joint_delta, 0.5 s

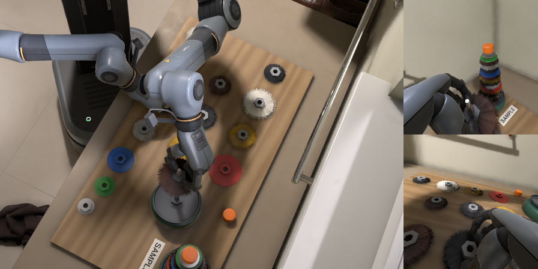R joints 18 27 -66 113 18 -55 51, 376 112 29, -25 31 -92, 83 55 -5, 29, tips 17 15 108, 27 78 109, 6 43 75, -13 40 67. L joints 44 20 -29 94 16 -87 79, 688 68 256, 15 -38 -91, -88 -48 6, 13, tips 17 -24 107, 25 -64 109, 6 -45 65, -13 -42 58. Torso joints 665. Base. Camera 1055 -70 1463, -35 16 -92, 28 96 7

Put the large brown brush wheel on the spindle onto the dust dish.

R501500501500502499500499t500500500i499500500m500500500r500500500 L417492441421443656529497t501499499i500503499m500500500r500500499 T499 B500500500
